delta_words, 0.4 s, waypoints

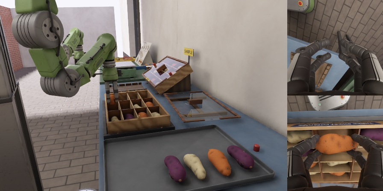R -163 299 911, 0 100 0, -20 0 98, 66, tips 19 -39 147, 18 43 146, -18 36 146, -18 -40 146. L -444 256 1378, 0 100 0, -55 0 83, 19, tips 19 17 146, 18 -17 146, -18 -17 146, -18 16 147. Base. Camera 398, -1 31 95, 100 4 0

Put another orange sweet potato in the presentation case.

R right 1 down 48 away 1 tipaway 0 close 15t499510499i502481497m502488498r502516498 L right 0t500500500i500500500m500500500r500500500 B500500500
